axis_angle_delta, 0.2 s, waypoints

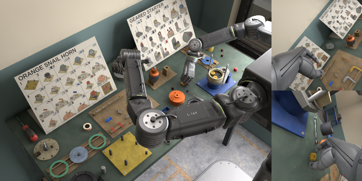R 488 -33 15, 25 36 -90, -82 57 0, 21, tips 12 16 104, 13 63 106, 6 36 63, -8 34 55, -18 33 50. L 534 324 271, 0 0 -100, -97 26 0, 14, tips 13 -21 104, 13 -58 106, 5 -37 62, -8 -34 55, -18 -33 49. Base. Camera -176 865 1164, 51 -43 -74, -66 -75 -1

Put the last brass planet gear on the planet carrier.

right position: 0.0 0.0 -0.1; rotation: -0.39 -0.89 -0.22 0.2; thumb: 0.0 0.1 0.0; index: 0.0 -0.2 0.0; middle: 0.0 0.0 0.0; ring: 0.0 0.0 0.0; little: 0.0 0.0 0.0
left position: 0.0 0.0 0.0; gripper: 1.4; thumb: 0.0 0.0 0.0; index: 0.0 0.0 0.0; middle: 0.0 0.0 0.0; ring: 0.0 0.0 0.0; little: 0.0 0.0 -0.1
base: 0.0 0.0 0.0
